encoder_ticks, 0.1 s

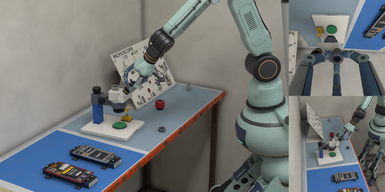R joints -4 8 117 -52 24 18, 511 -44 998, 49 -28 -83, 78 55 28, 28, tips 0 -22 146, 19 11 146, -19 11 146. Torso joints 236. Base. Camera 616 1813 1683, -8 -93 -37, -100 9 -1
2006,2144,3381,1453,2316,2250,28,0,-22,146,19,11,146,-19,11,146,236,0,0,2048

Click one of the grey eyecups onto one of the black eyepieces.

2008,2149,3377,1457,2316,2245,13,0,-12,142,7,4,140,-8,4,141,236,0,0,2048
